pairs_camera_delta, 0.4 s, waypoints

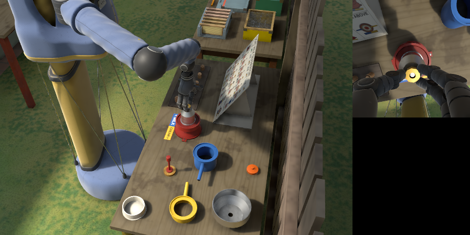R 60 -65 1952, 4 71 71, -52 62 -59, 20, tips 0 -22 176, 15 21 178, -15 21 177. Base. Camera 1507, -4 -71 -71

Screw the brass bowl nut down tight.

position x=+0 y=+1 z=-1 rotation rx=+1.5 ry=+32.2 rz=+31.9 grip=-15 thumb thumb_x=+0 thumb_y=+14 thumb_z=-5 index index_x=+0 index_y=-11 index_z=-3 middle middle_x=+0 middle_y=-9 middle_z=-3
